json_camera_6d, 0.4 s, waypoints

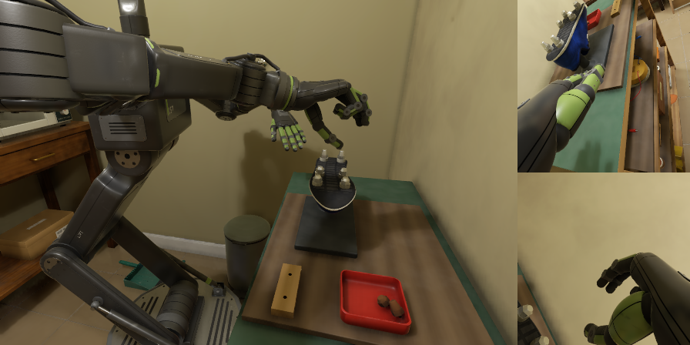R 173 -79 541, 64 73 24, 72 -68 13, 50, tips 15 15 124, 24 79 126, 7 79 125, -10 40 66, -21 40 59. L 75 -83 969, 3 95 30, -26 -28 92, 29, tips 56 -104 74, 26 -141 100, 4 -154 102, -18 -145 97, -40 -123 85. Base. Camera 400, -2 -92 -38
{"right": {"position": [0.173, -0.079, 0.541], "rotation": [-0.256, -0.092, 0.962, 0.724, -0.678, 0.127], "gripper": 0.050, "thumb": [0.015, 0.015, 0.124], "index": [0.024, 0.079, 0.126], "middle": [0.007, 0.079, 0.125], "ring": [-0.010, 0.040, 0.066], "little": [-0.021, 0.040, 0.059]}, "left": {"position": [0.075, -0.083, 0.969], "rotation": [-0.965, 0.106, -0.238, -0.259, -0.284, 0.923], "gripper": 0.029, "thumb": [0.056, -0.104, 0.074], "index": [0.026, -0.141, 0.100], "middle": [0.004, -0.154, 0.102], "ring": [-0.018, -0.145, 0.097], "little": [-0.040, -0.123, 0.085]}, "base": [0.000, 0.000, 0.000]}

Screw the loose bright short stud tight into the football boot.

{"right": {"position": [0.175, -0.080, 0.540], "rotation": [-0.288, -0.055, 0.956, 0.699, -0.695, 0.170], "gripper": 0.050, "thumb": [0.015, 0.014, 0.124], "index": [0.024, 0.079, 0.125], "middle": [0.006, 0.079, 0.125], "ring": [-0.010, 0.040, 0.066], "little": [-0.021, 0.040, 0.059]}, "left": {"position": [0.074, -0.088, 0.972], "rotation": [-0.965, 0.103, -0.240, -0.259, -0.285, 0.923], "gripper": 0.029, "thumb": [0.056, -0.103, 0.074], "index": [0.026, -0.144, 0.097], "middle": [0.004, -0.153, 0.103], "ring": [-0.018, -0.145, 0.097], "little": [-0.040, -0.123, 0.085]}, "base": [0.000, 0.000, 0.000]}
